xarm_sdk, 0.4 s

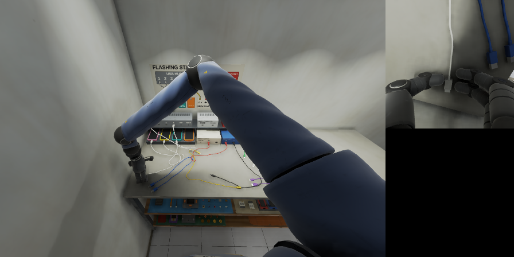R 617 226 4, 0 0 -100, -99 -10 0, 22, tips 0 -23 158, 15 22 160, -15 22 160. Base. Camera 142 -14 760, 75 -12 -65, -15 -99 0
arm.set_servo_cartesian([617.3, 226.2, 3.7, 179.9, 0.1, -84.2])
arm.set_gripper_position(121)
arm.move_thumb(0.0, -22.7, 158.4)
arm.move_index(15.2, 21.6, 160.2)
arm.move_middle(-15.2, 21.6, 159.6)
base.move(0.0, 0.0, 0.0)

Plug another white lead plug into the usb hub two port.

arm.set_servo_cartesian([617.2, 225.8, 1.9, 179.9, 0.1, -84.1])
arm.set_gripper_position(124)
arm.move_thumb(0.0, -22.9, 158.1)
arm.move_index(15.2, 22.0, 159.8)
arm.move_middle(-15.2, 21.9, 159.7)
base.move(0.1, 0.0, 0.0)
